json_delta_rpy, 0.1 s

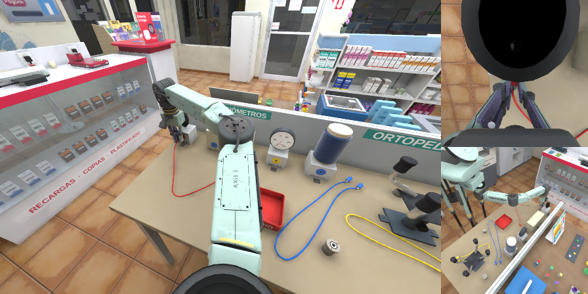R 849 226 56, 7 -3 -100, -32 -95 0, 12. Base. Camera 241 3 518, 76 3 -64, 3 -100 0

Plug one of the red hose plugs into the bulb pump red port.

{"arm": {"grip": 0.00}}
